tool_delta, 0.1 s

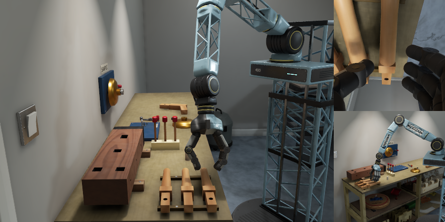R 133 451 970, 0 93 -37, 100 -1 -2, 48, tips 0 -37 175, 30 34 178, 0 34 178, -30 34 178. Camera 1411, -1 25 97, 100 2 0

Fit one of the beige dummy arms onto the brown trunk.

R506496529500500500501t500500500i500500500m500500500r500500500
